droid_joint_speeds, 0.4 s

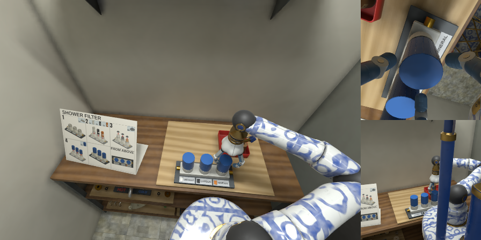R joints 68 84 101 130 -78 93 -108, 393 -23 175, -1 1 -100, -99 15 1, 68, tips 0 -42 146, 36 21 147, -36 21 146. Torso joints 552. Base. Head 5 47. Camera 19 157 816, 68 5 -73, 8 -100 0

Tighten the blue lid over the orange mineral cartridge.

[-0.02, 0.19, 0.01, 0.02, -0.14, 0.13, -1.84, 0.59, 0.000, 0.012, 0.000, -0.010, -0.008, 0.000, 0.011, -0.008, 0.001, -0.001, 0.000, 0.000, 0.000, 0.00, 0.00]
